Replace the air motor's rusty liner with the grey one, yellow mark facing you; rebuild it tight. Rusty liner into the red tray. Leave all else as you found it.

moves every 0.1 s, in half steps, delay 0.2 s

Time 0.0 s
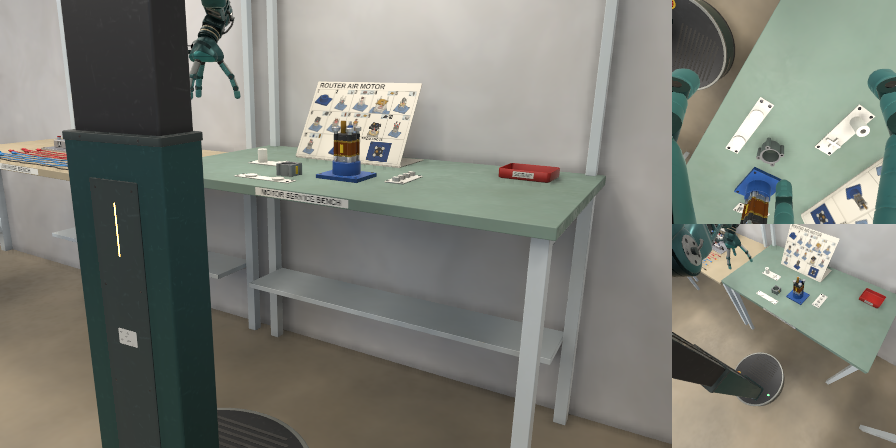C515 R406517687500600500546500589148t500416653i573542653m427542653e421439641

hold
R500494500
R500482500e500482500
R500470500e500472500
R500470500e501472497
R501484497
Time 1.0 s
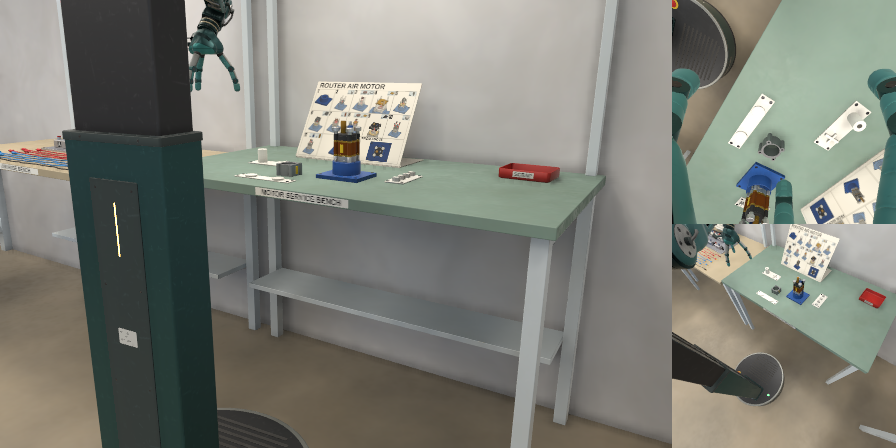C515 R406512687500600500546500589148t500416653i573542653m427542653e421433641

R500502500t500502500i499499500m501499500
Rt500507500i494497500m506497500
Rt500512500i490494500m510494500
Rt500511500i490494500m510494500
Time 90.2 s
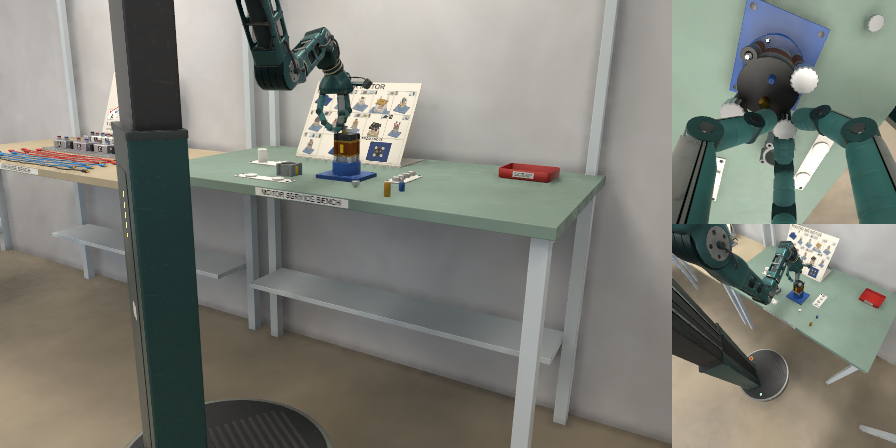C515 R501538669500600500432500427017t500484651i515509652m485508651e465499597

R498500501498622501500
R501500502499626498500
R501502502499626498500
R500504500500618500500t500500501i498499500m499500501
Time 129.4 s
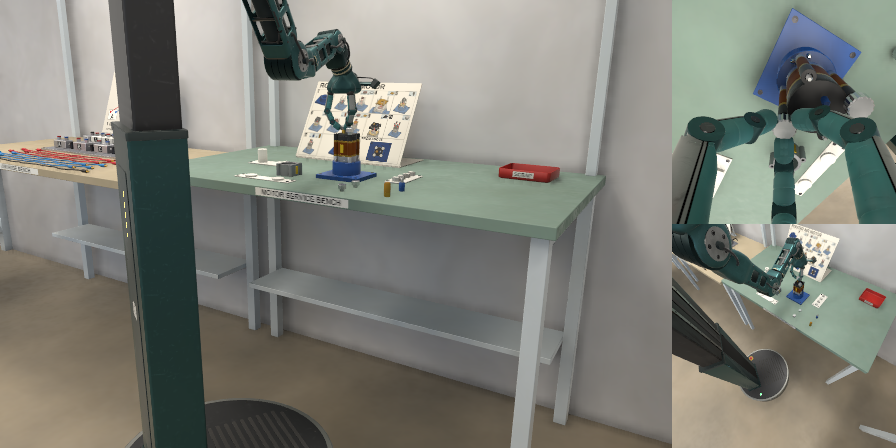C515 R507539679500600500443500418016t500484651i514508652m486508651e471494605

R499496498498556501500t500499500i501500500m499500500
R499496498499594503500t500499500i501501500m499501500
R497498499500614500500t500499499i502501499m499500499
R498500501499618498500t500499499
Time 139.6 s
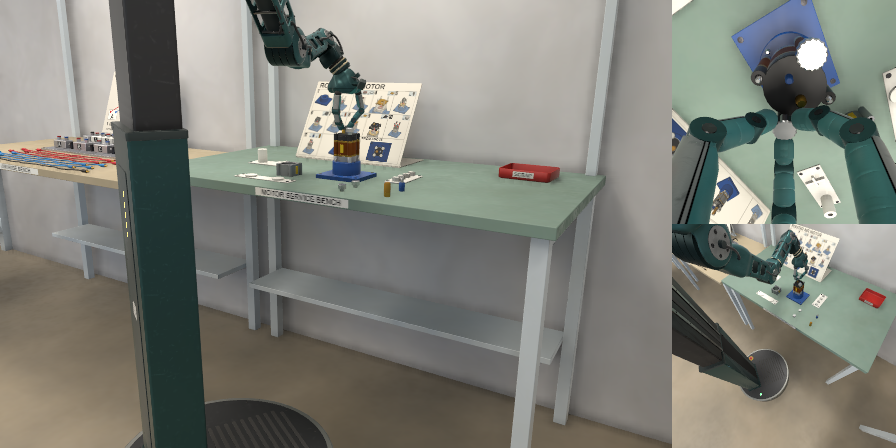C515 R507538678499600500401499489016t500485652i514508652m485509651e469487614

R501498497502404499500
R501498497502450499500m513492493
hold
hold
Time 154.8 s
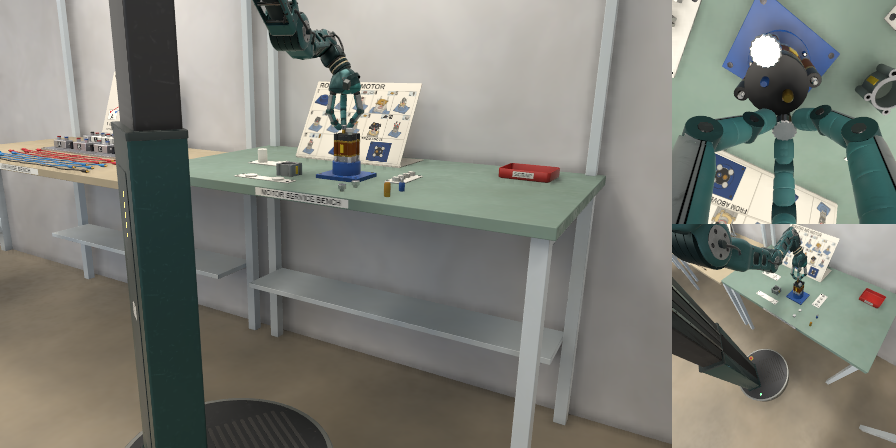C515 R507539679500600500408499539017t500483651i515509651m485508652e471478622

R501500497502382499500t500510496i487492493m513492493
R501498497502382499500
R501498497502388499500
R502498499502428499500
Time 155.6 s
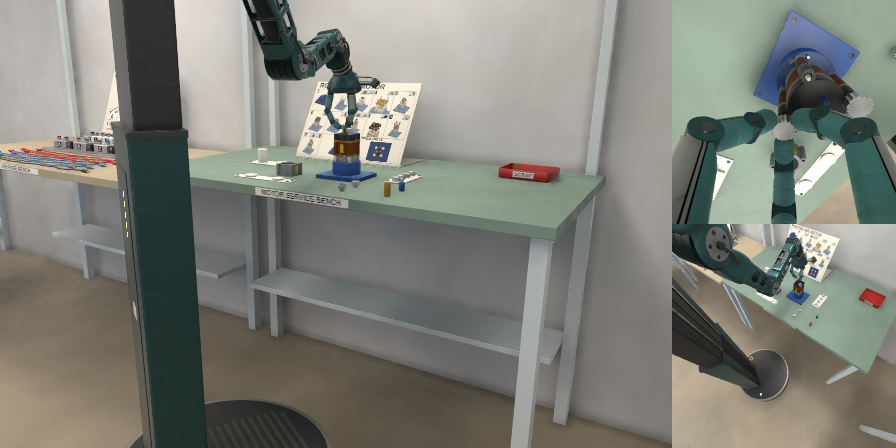C515 R507538678501600500442501418016t500484651i514508651m486508651e470494604

R501494497499518503500t500502499i497498498m503498498
R501494497500556500500t500499500i501500500m499500500
R499496498500594500500t500499500
R498498501500614500500t500499500i502501500m499501500
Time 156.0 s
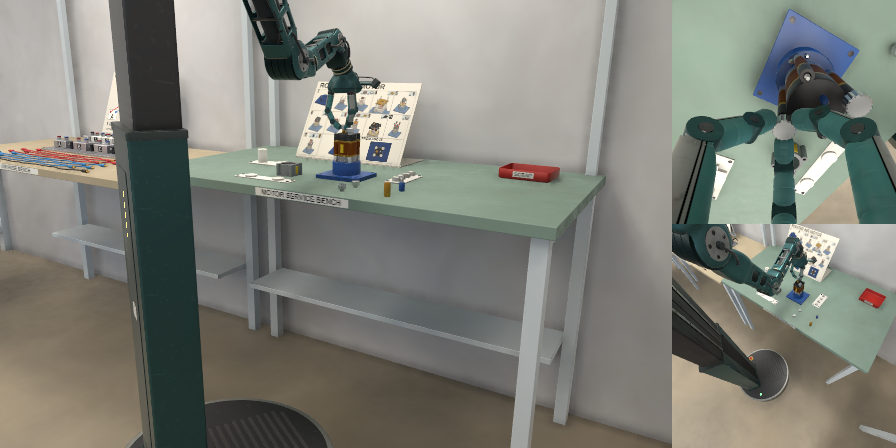C515 R507538678500600500438500421017t500483651i514508652m485508652e471493605

R498500501500618500500m500500499
R499500503500618500500
R501500502499618498500t500500499
R503500501497608499500
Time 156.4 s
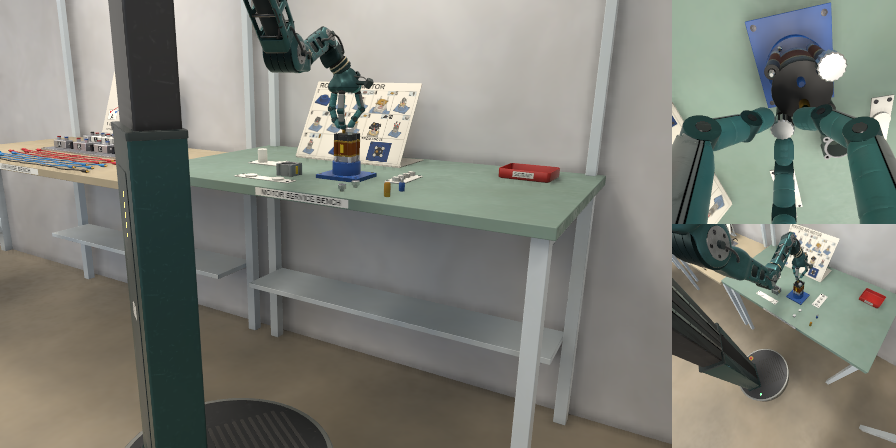C515 R507538678499600500402499482021t500481652i516509652m483510652e469488613

R500502500498596501500
R500502500500574500500t500501502i498499501m498501501
Ri497498501
R499500498500508500500t500502501
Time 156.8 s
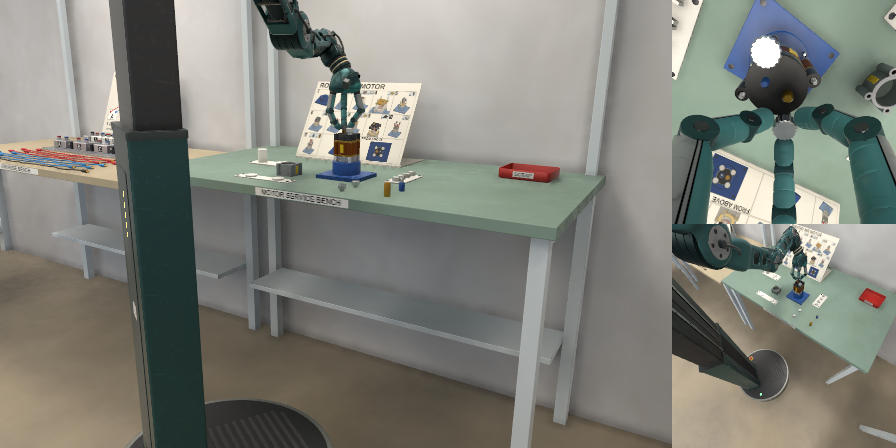C515 R507538678500600500416500555022t500481651i517510652m483510651e472474625

R499500498500494500500t500502499i497498498m504498499
R500500500500478500500t500505497i493496495m509495496
R501502502500444500500i493496496m508496497
R501500502500412500500t500505498i492496496m507496497
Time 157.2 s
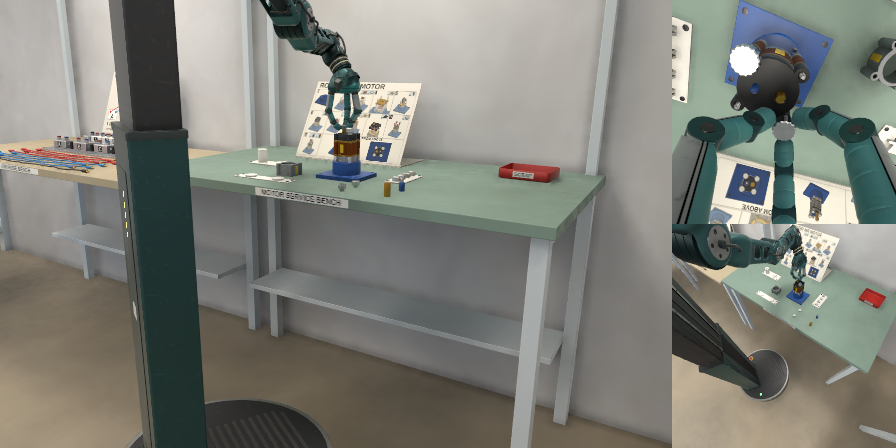C515 R507538678500600500426500567020t500483652i515509653m482510652e473469628

R500498500500392500500t500506497i491495495m508496496
R499500498500384500500t500507497i489494495m509495496
R499500498500382500500t500509496i488493494m511494495
R499500498502382499500t500510495i487492492m512493493
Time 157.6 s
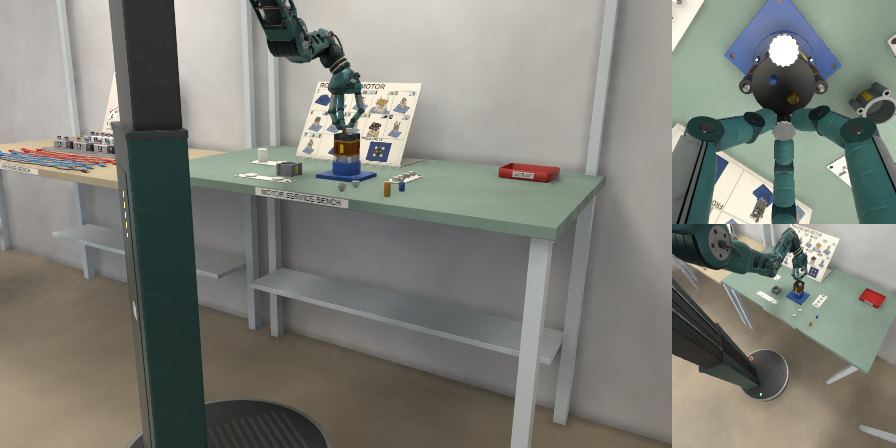C515 R507538678500600500402500520017t500484651i514508651m485509651e470482619

R499500498502382499500i486492492m513492493
R499498498500390500500t500508496i490494494m510494495
R500496500500432500500t500503499i497498499m503498499
R502494499503488501500t500499500i501500500m499500500
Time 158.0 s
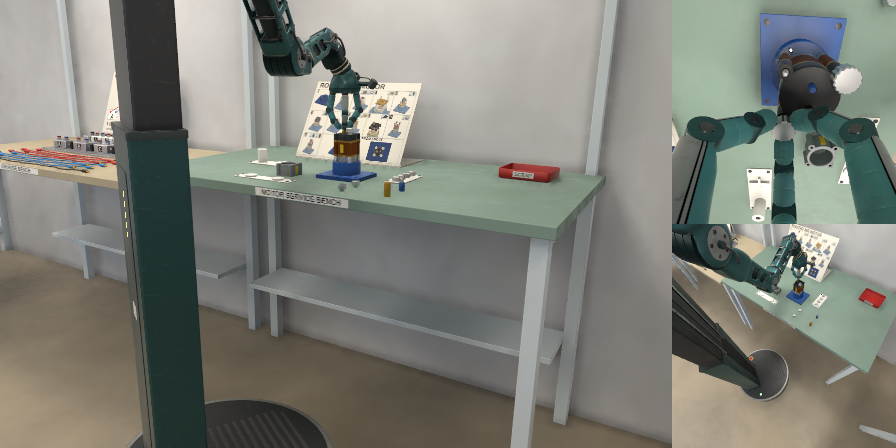C515 R507539678500600500419500441016t500484651i513508651m485509651e469492607

R499496498501550502500t500499500i501501500m499501500
R499498498500594500500t500498500i501501500m499501500
R498500501500614500500
R500500500500618500500
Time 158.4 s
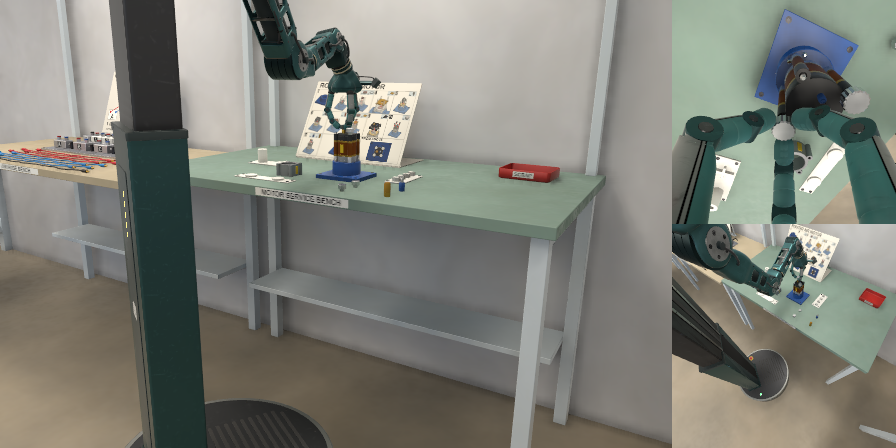C515 R507538678500600500435500424019t500483652i515508652m483510652e470493606

R500500500498620501500
R501500502498618501500t500499500i502501500
R503500501497606499500
R501502502499596498500t500499500i502501500
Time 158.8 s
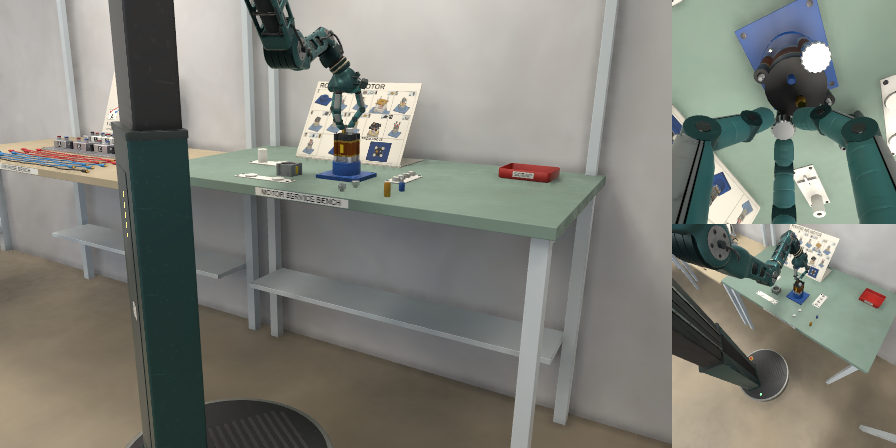C515 R507538678499600501400499503021t500481652i515509652m483510652e469485616

R500502500500576500500t500503501i497498501m503498501
hold
R501500497498508501500t500499500i499500500m501500500
R499500498500494500500t500503498i495497497m505497497
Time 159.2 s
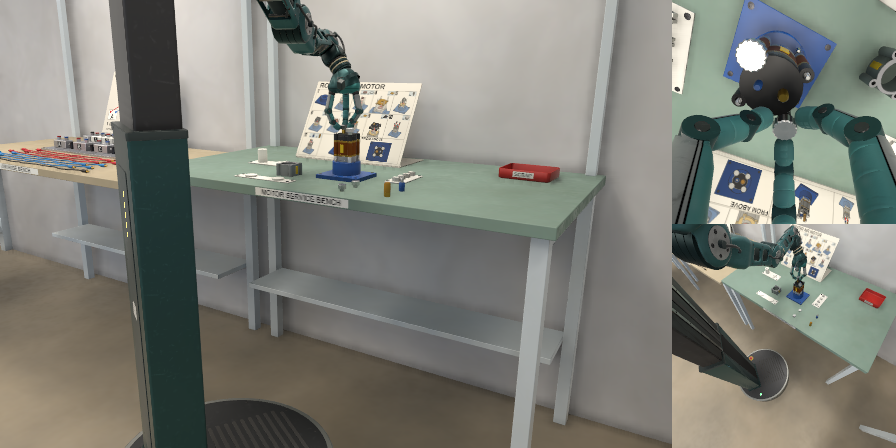C515 R507538679500600501424500565022t500481652i517510652m483510652e473470628

R500500500500478500500t500506497i491495495m508495495
R500500500500444500500t500507497i490494494m510494494
R500500500500412500500t500506497i489494494m511494494
R499500498502392499500m510494495
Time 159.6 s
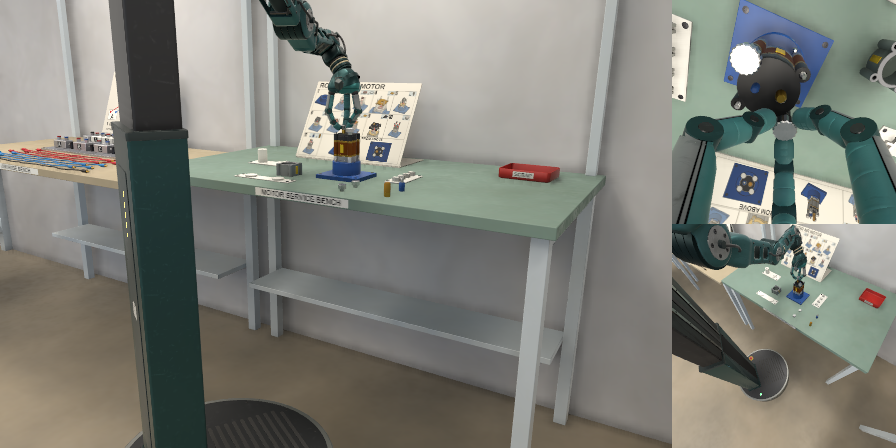C515 R507538678500600500425500566018t500483651i515509652m484509652e473470628

R499498498502384499500t500507497i488493494m511494495
R499498498500382500500t500508496i487492492m513493493
R501500497500382500500t500510496i485492492m515492492
R501500497500380500500
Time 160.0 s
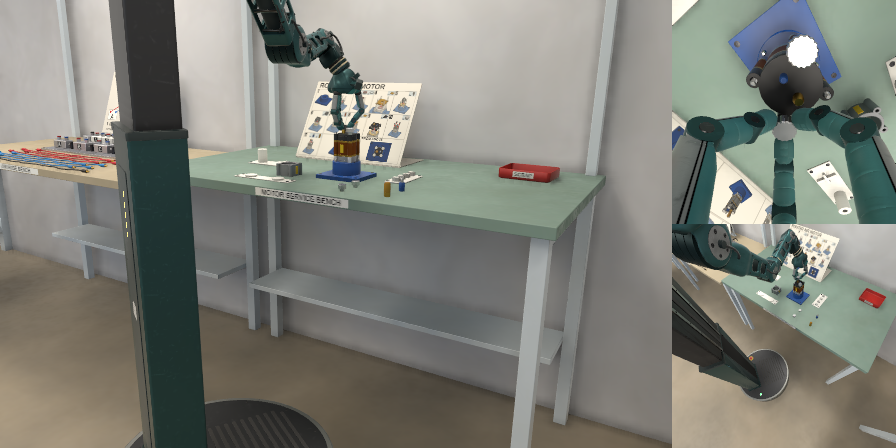C515 R507539679499600500400499499016t500484651i514508652m485508652e469485616

R501498497502388499500
R501498497502428499500
R501498497503470501500
hold
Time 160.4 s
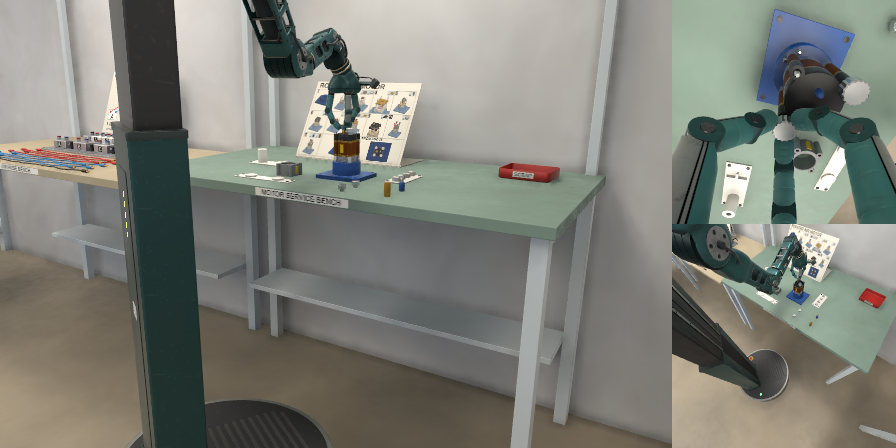C515 R507538679500600499432500426016t500484651i514508652m486508652e470493606

hold
R501496497500506500500t500507496i489494494m511494494
R501494497500520500500t500502499i496498498m504498498
R499496498498556501500t500499500i501500500m499500500
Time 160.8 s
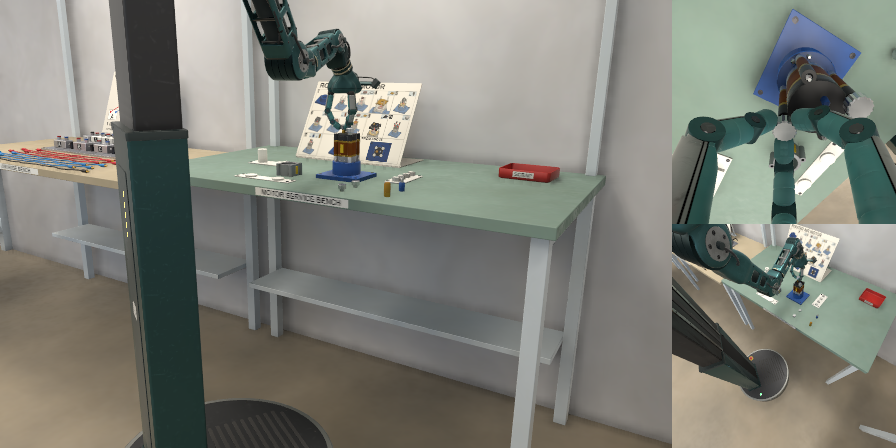C515 R507538679500600500443500418016t500484651i514508652m486508652e471494604

R499496498498592501500t500499500
R497498499500614500500t500499500i501501500m499501500
R498498501500620500500t500499500i502501500m499501500
R501500502500620500500m499500499
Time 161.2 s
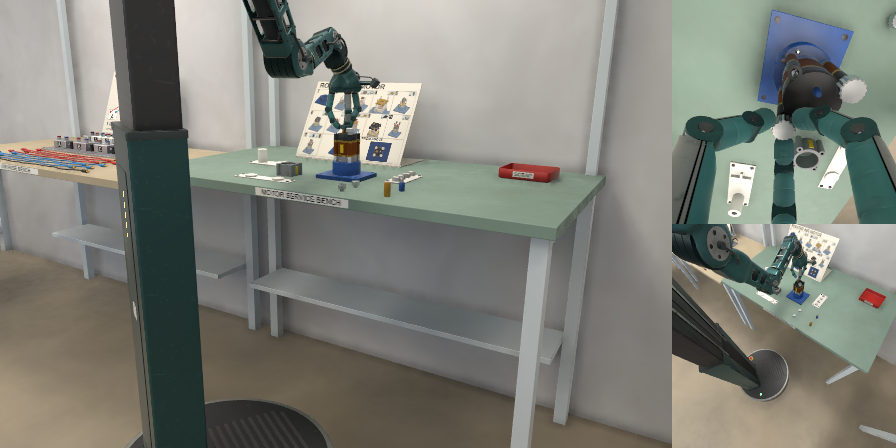C515 R507538678499600500418499443020t500482652i515509652m483510652e469492608

R501500502499616498500t500499499
R501502502499606498500i501501500
R501502502498596501500t500499500i502501500
R500502500498574501500t500502501i497498500m502499501
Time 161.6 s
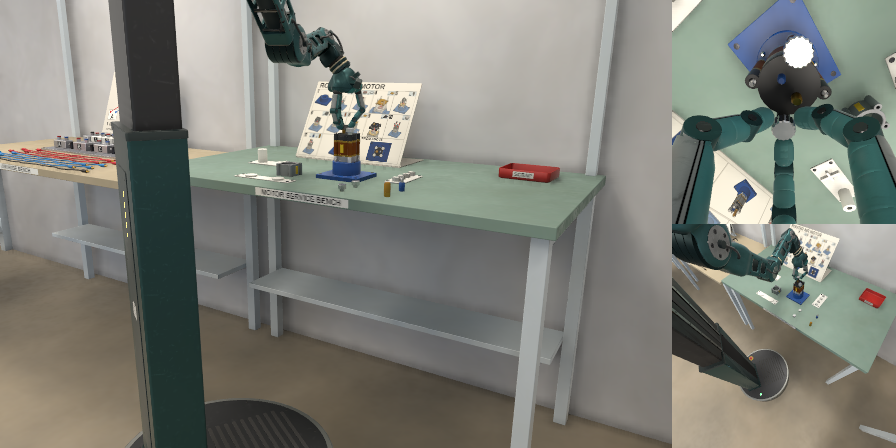C515 R507538678500600501403499523022t500481652i517510652m482510652e470482619

R501500497500540500500
R499502498500508500500t500503501m503498501
R499500498500494500500t500500499i499499499m501499499
R500500500500478500500t500503498i494497497m506497497
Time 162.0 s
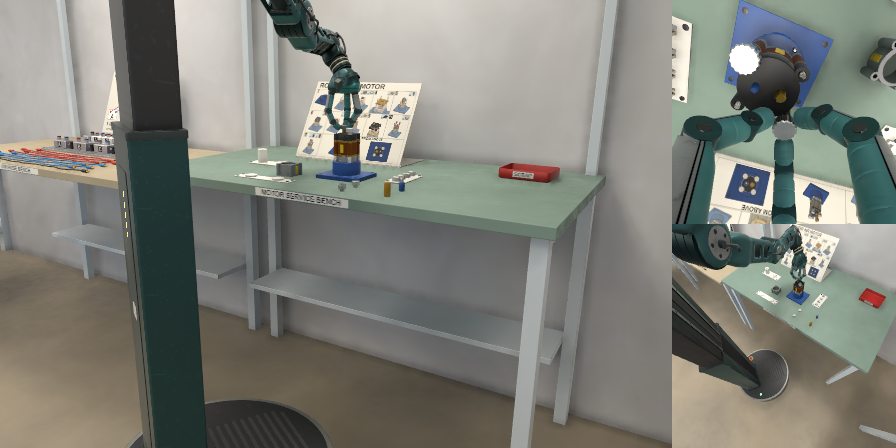C515 R507538678500600500427500568020t500482652i516509652m483510652e474468629

R500500500500444500500t500507496i490494494m510494494
R500500500500412500500t500506498i491495496m509495496
R499500498500392500500t500506497i490494495m509495495
R499500498500384500500t500507497i489493494m510494494
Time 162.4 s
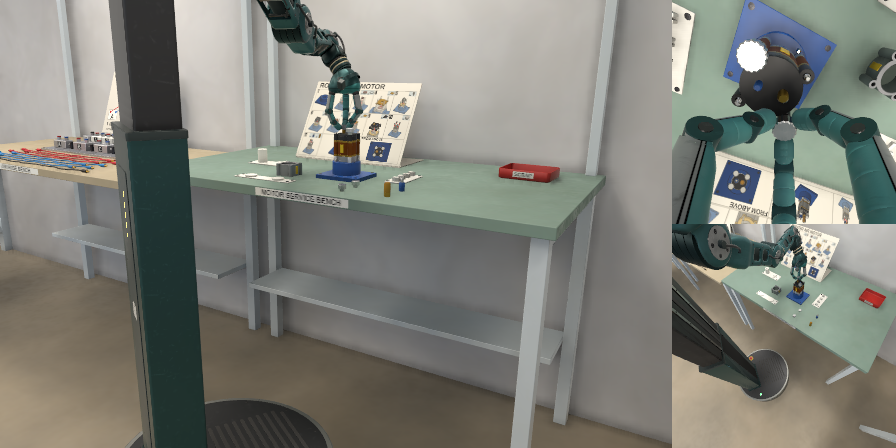C515 R507538679500600500416500554017t500483651i514508652m485509652e472474625

R499500498500382500500t500509496i487493493m512493493
R499500498500382500500t500510496i486492492m514492493
R501500497502380499500
R501498497503388501500t500507496i489494494m510494494
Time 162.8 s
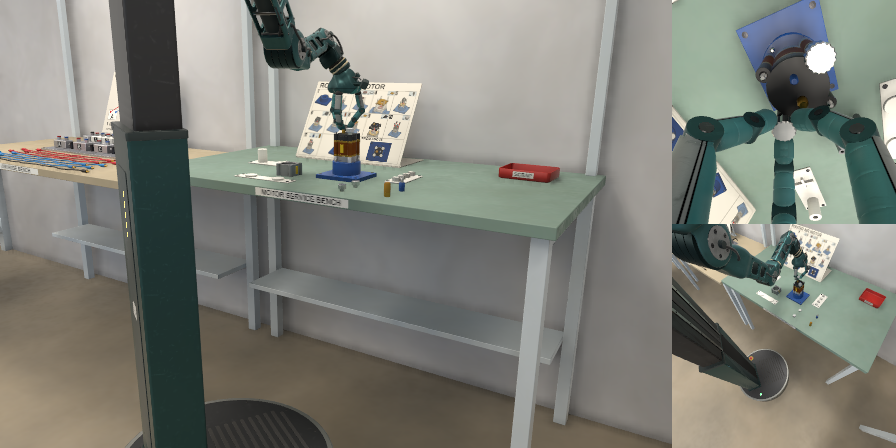C515 R507538678500600499402499479016t500484651i514508651m485508651e469488613

R501496497503434501500t500502499i496498498m503498498
R501496497500488500500t500499500i501500500m499500500
R499496498500550500500t500499500i501501500
R497498499501592502500t500498500i502501500m499501500
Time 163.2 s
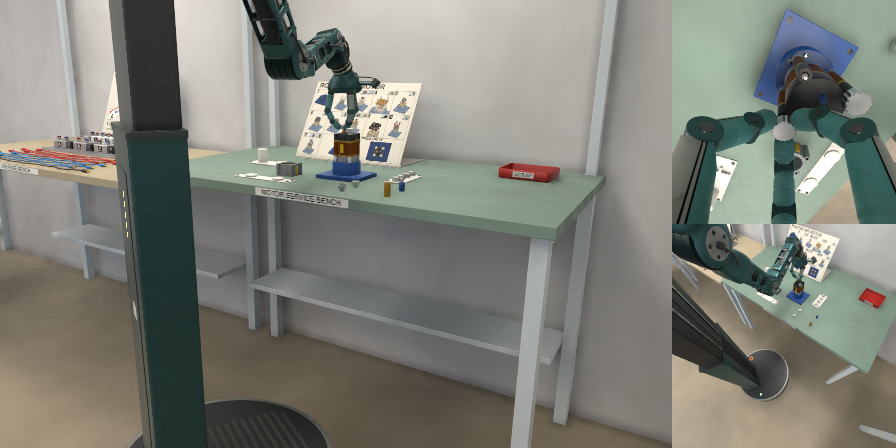C515 R507538678500600500438500422016t500484651i514508651m485508651e471493605

R498498501501614502500m500500499
R501500502500618500500t500500499
R501500502499620498500
R501500502497618499500
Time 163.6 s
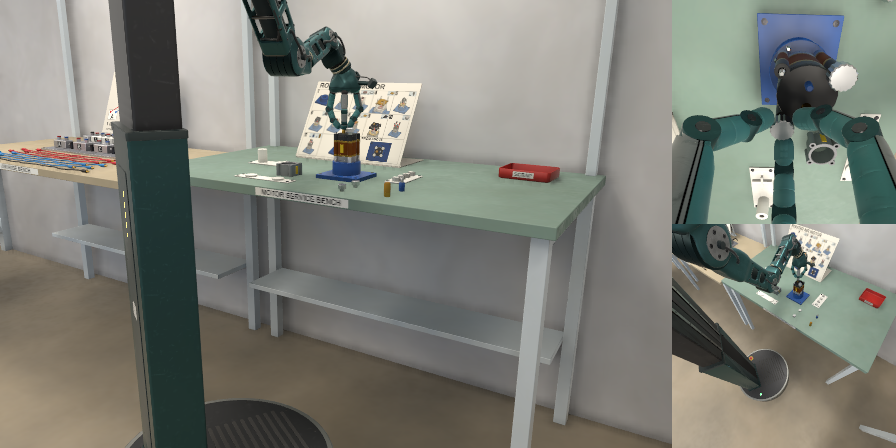C515 R507538678499600500408499462021t500481652i516509652m483510652e469490610

R503500501498608501500
R501502502500596500500
R500502500500574500500t500501502i497499501m502499501
R499500498500538500500i501501501
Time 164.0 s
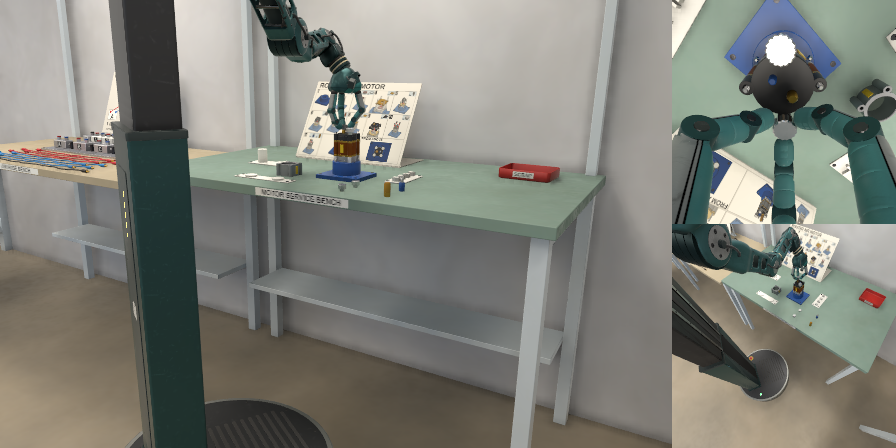C515 R507538678500600500409500541022t500481651i516509652m483510651e471478623

R499500498500508500500t500502501m503498501
R499500498500494500500t500501499i496498498m502499499
R500500500500478500500t500505497i490494495m507496495
R500502500500444500500t500506497i489494495m509495495
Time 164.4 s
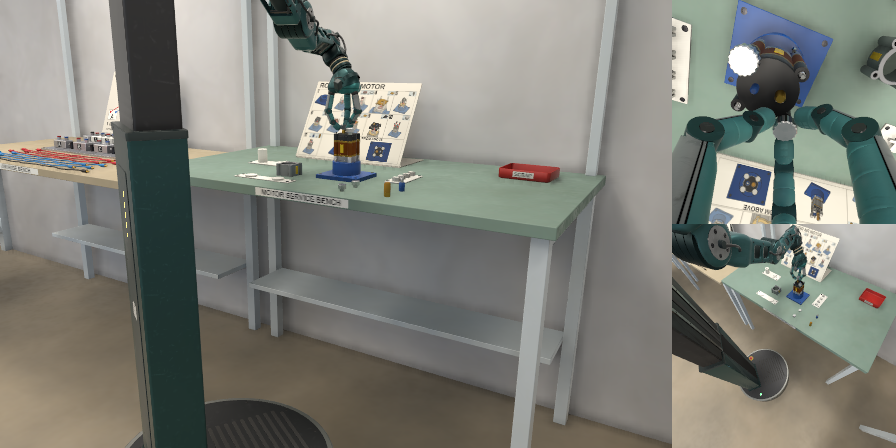C515 R507538678500600500427500568020t500482653i517510653m484509653e474469628

R500500500500412500500m509495495
R499500498500392500500t500506497i489494494m510494495
R499500498500384500500t500508496i487493493m511494494
R501500497500382500500t500509495i486492492m513493493
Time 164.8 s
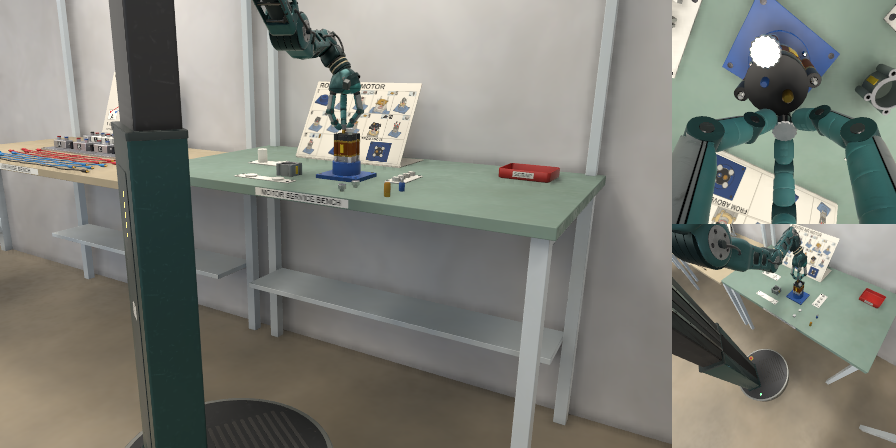C515 R507538679500600500408500539017t500484651i514508652m485508651e471478622

R501500497502382499500i486492492m513492492
R499500498502380499500
R501498497502388499500
R502498499502428499500m513492493
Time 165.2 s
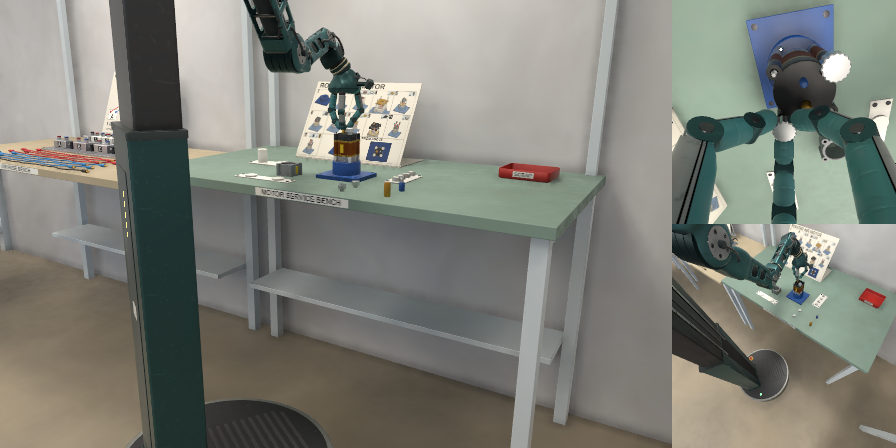C515 R507539678499600499405499469016t500484651i514508651m485508651e469490610

R502498499503470501500
hold
Rt500507497i488493494m510494495
Rt500505498i491495495m508495496
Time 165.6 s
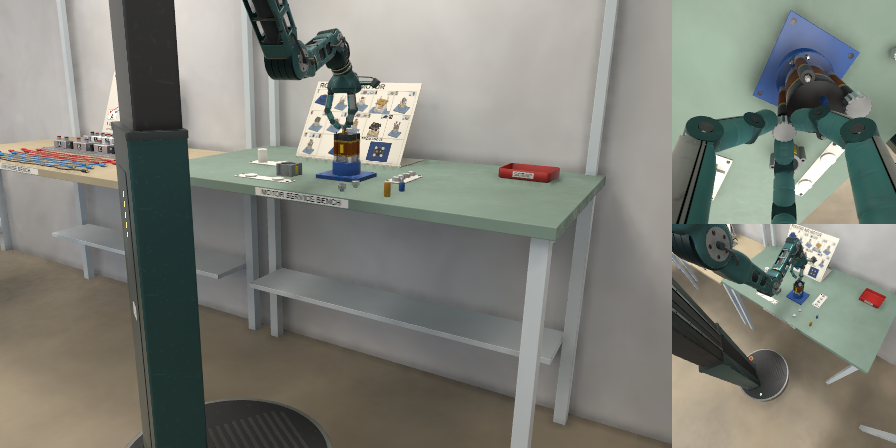C515 R507538679501600500443500418016t500484651i514508651m486508651e471493605

hold
R499502498
hold
hold
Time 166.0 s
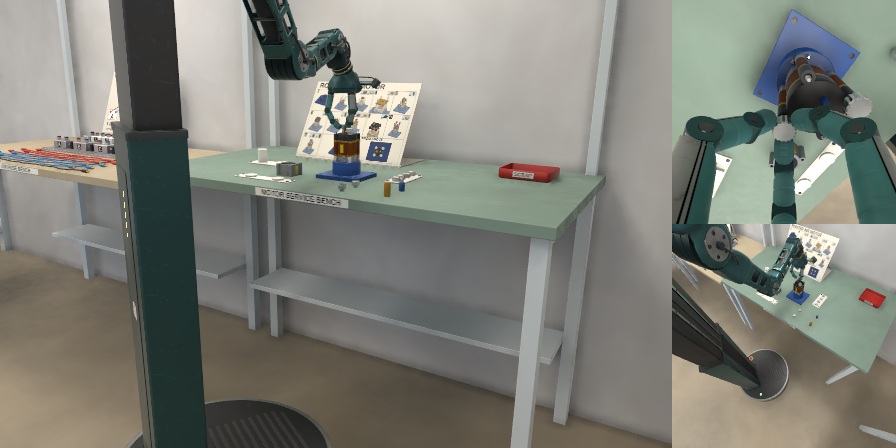C515 R507538679500600500443500418016t500484651i514508651m485508651e471493605

hold
R499498498500506500500t500503499i495497498m504497498
R499496498500518500500t500500501i499500500m501500500
R499496498498556501500t500499500i501500500m499500500
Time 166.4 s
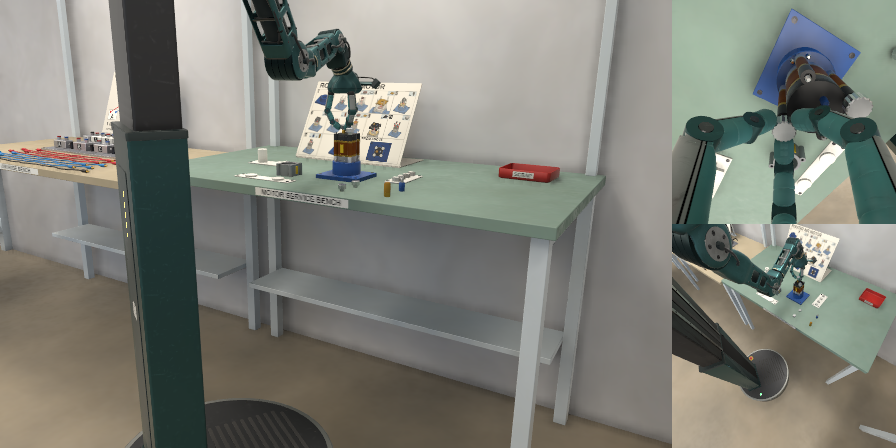C515 R507539678500600500443500418016t500484651i514508651m485508651e471494604

R499498498498594501500t500499500i501501500m499501500
R498500501500614500500t500499499
R499500503499618498500
R501500502499618498500
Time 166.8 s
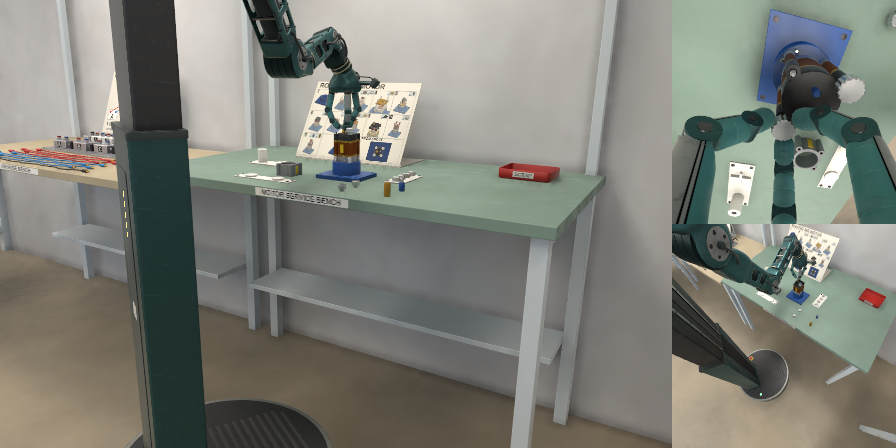C515 R507538678499600500423499436019t500482652i515509652m484509652e469492608

R501498502499616498500
R503500501500608500500
R501502502500596500500
R500502500500574500500t500501502i498499501m499501501
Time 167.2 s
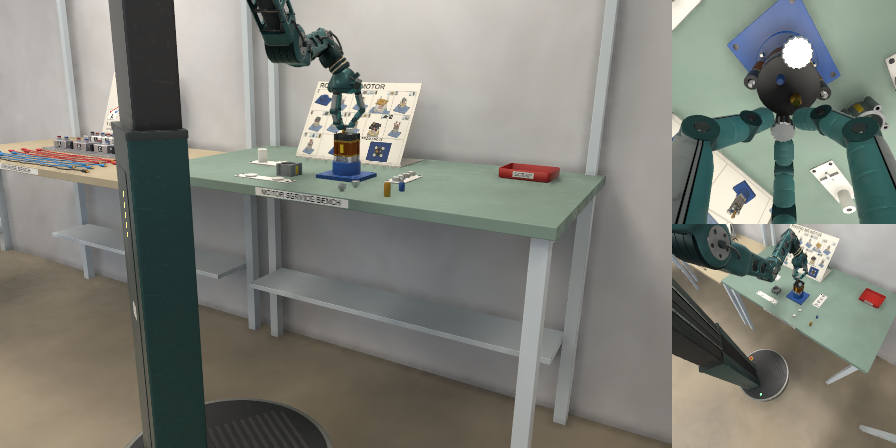C515 R507538678500600500401500513021t500481651i515509652m483510652e470482619

R500500500500538500500t500502502
R502500499500508500500t500503501
R502500499500494500500t500502498i496498497m504498498
R500500500500478500500t500504497i492495495m509495496
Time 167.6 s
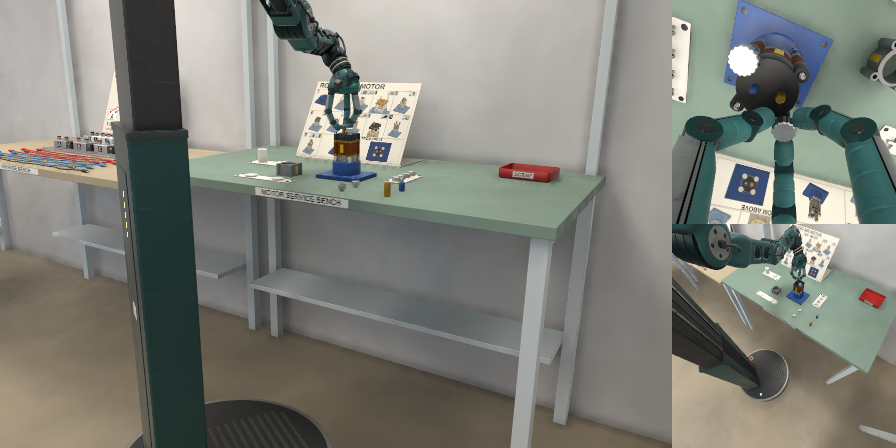C515 R507538678500600500427500568021t500482653i515509653m482510652e473469628

R500500500500444500500i493496496m507496497
R500500500500412500500t500504498i492495496m507496497
R499498498500394500500t500505497i491494495m507496496
R499498498500384500500t500507497i489493494m509495496
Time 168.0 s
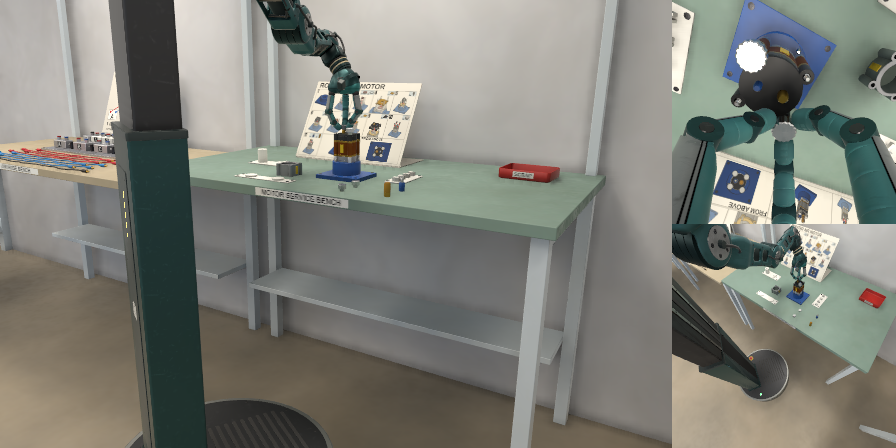C515 R507539678500600500420500560017t500483652i514508652m485509651e472474625

R502498499500382500500t500507497i491494495m508495496
R502498499502380499500
R502498499502380499500i492495496
R500498500502388499500i492494496
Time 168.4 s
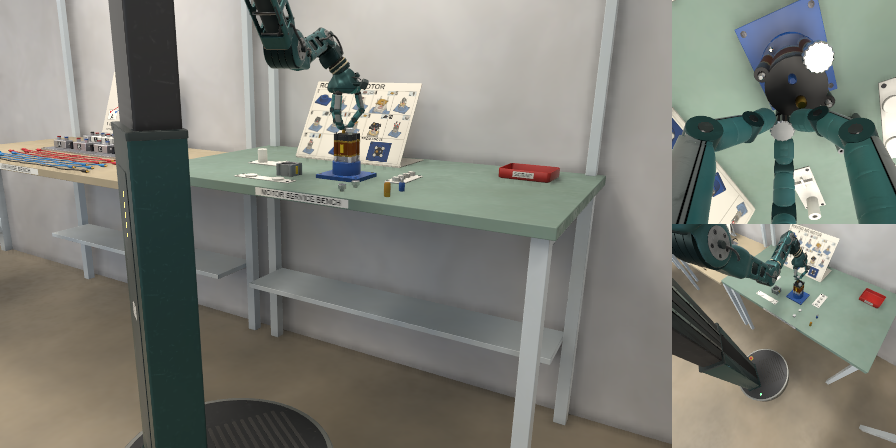C515 R507538678499600499402499479017t500482652i513508651m485509651e469488613

R502498499502428499500i492494496
R500496500502470499500i492494496
R500494500500494500500i492494496m508495496
R500494500t500508496i491493494m510494494
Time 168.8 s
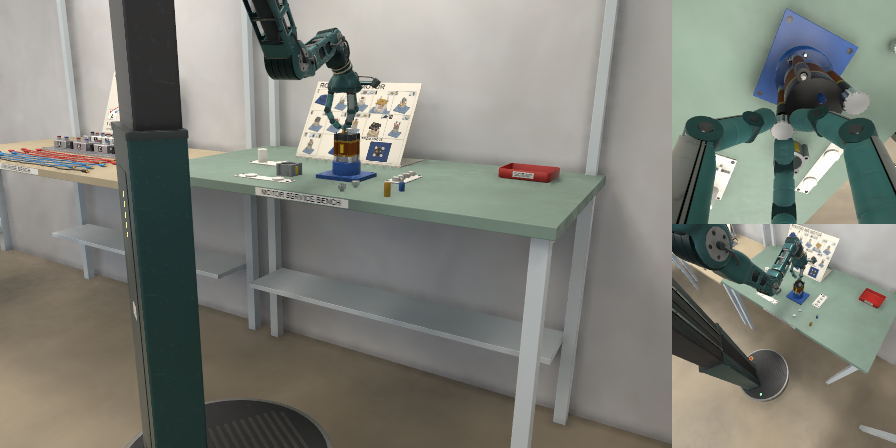C515 R507538678500600500440500420017t500483652i513508651m485509651e471493605

R500494500t500510495i489492493m511493493
Rt500511495i488491492m512492493
Rt500509496i490492494m510493495
Rt500506497i493493496m507495496
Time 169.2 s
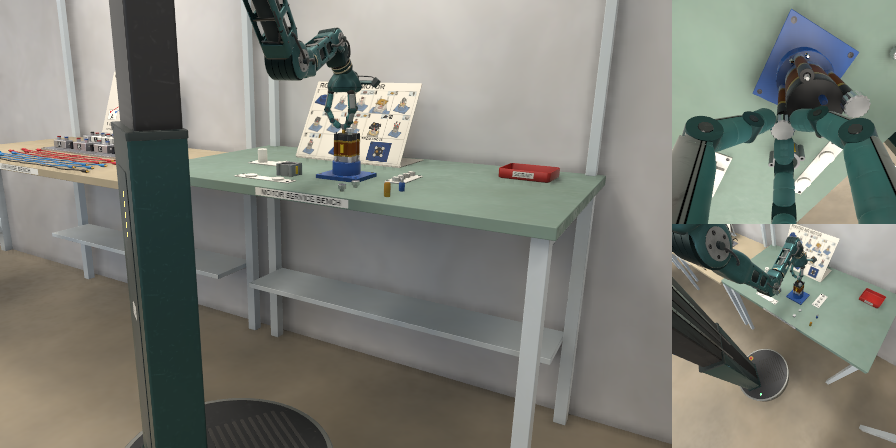C515 R507537679500600500443500418016t500483651i513508651m486508651e471493605

R500500500i493493496m507494496
R500488500500506500500i493493496m507494496
R504476494500512500500t500507497i493493495m507494496
R517468469500524500500i493493495m507494496
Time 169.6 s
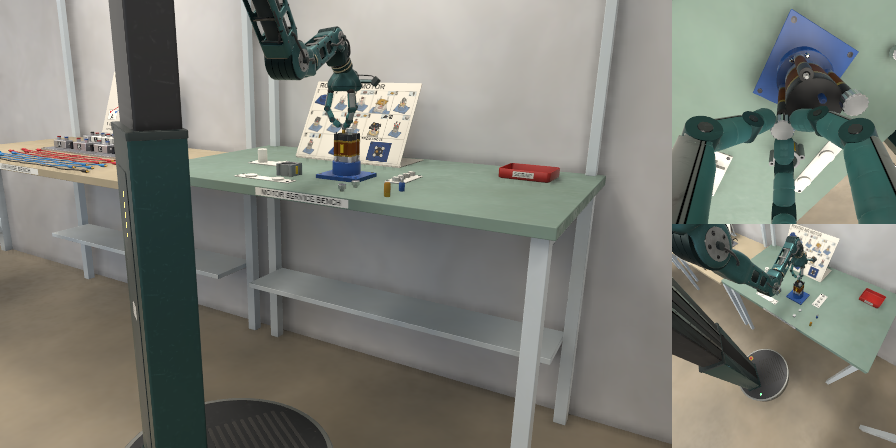C515 R507537678500600500443500418016t500483651i513508651m485508651e471493605

R532468443500536500500i493493495m507494496
R547480415498544501500i494493496m507494496
R559492398498548501500t500508496i492492495m509493495
R564504388498550501500t500509496i491491494m510492494
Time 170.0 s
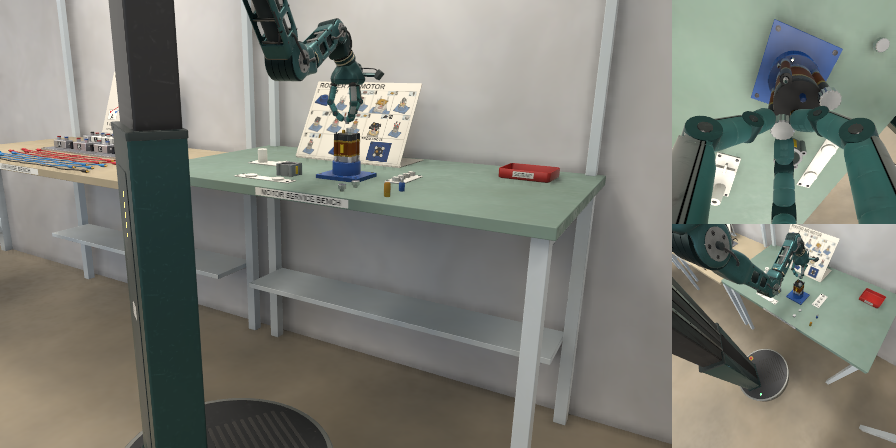C515 R510531673500600501430501428016t500483651i513508651m485508651e471494603

R562516391500552500500t500511495i489490493m512491493
R559540398498558501500i489489493m512491493
R552564411497562499500i489489493m512491493
R539592434497562499500i490489493m512491493
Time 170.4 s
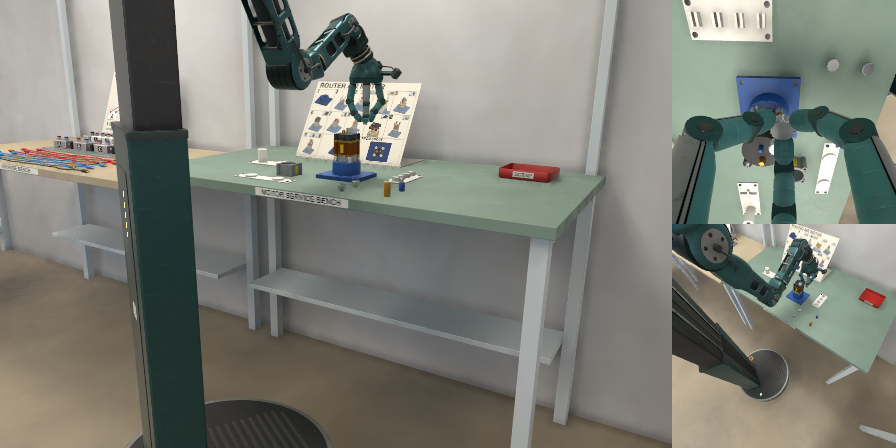C515 R522532652500600501410500456016t500483651i513507651m486508651e473499593

R525610456497562499500i490489493m511491493
R513618477499556498500i490489493m511491493
R505614490499550498500i490489493m511490493
R501592497500540500500i490489493m511490493
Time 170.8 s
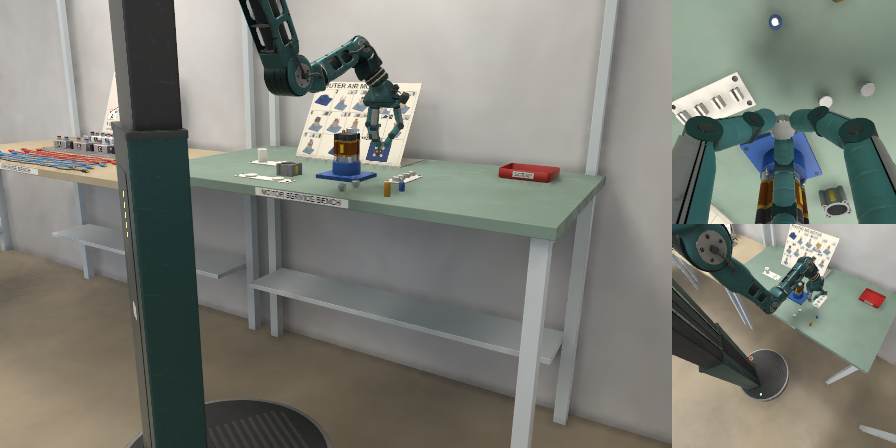C515 R531549637499600500400499499016t500483651i513507651m486508651e473502586

R500566500500530500500i490489493m511490493
R500542500499516498500i490489493m511490493
R498524501t500508496i492492495m508493495
R498512501t500503499i497497499m503497499
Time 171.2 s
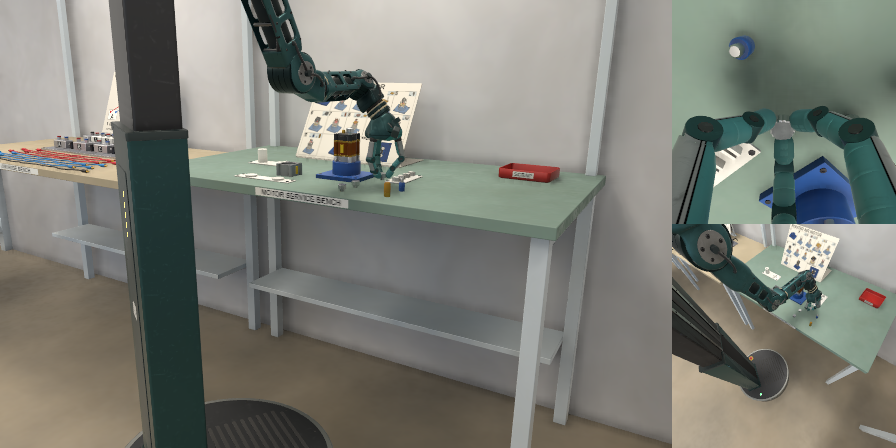C515 R532567635499600500404499526016t500483651i513507651m486508651e475500589

R500506500t500499500i501500500m499500500
Rt500499500
Rt500498500i501501500m499501500
R500502500t500498500i502501500m498501500
